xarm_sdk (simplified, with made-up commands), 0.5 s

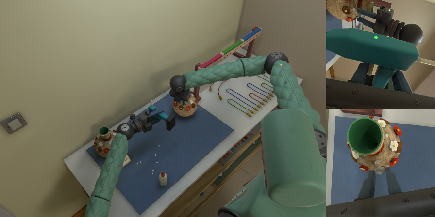R 781 -322 956, 9 -25 -97, -94 -35 0, 24. L 724 -113 1061, -20 -98 1, 1 0 100, 46. Base. Camera 53 427 2083, 51 -42 -75, -67 -74 -4
right.set_servo_cartesian([780.6, -322.3, 956.3, 179.9, -15.2, -69.3])
right.set_gripper_position(184)
left.set_servo_cartesian([723.7, -112.8, 1060.7, 89.7, 0.6, -11.3])
left.set_gripper_position(357)
base.move(0.0, 0.0, 0.0)

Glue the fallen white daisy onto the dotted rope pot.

right.set_servo_cartesian([786.3, -324.2, 952.9, 180.2, -16.4, -69.3])
right.set_gripper_position(182)
left.set_servo_cartesian([722.4, -114.7, 1061.8, 89.7, 0.6, -11.3])
left.set_gripper_position(350)
base.move(0.0, 0.1, 0.1)
